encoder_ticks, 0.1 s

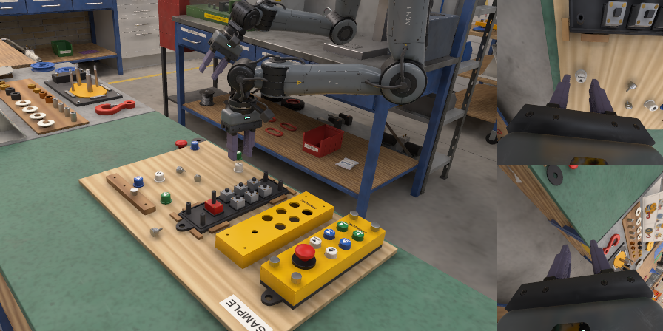R joints 1 15 -21 109 -26 -69 121, 488 -118 184, 52 15 -84, 77 35 53, 38. L joints -15 3 -9 104 6 -90 -48, 342 211 67, 0 1 -100, 78 63 0, 38. Torso joints 652. Base. Camera 239 1216 565, 7 -88 -47, -99 -10 5
2059,2220,1804,3286,1747,1260,3423,38,1883,2078,1951,3236,2118,1026,1500,38,652,0,0,2048

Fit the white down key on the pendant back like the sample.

2058,2219,1804,3286,1746,1260,3423,38,1883,2074,1953,3217,2115,1047,1499,38,652,0,0,2048
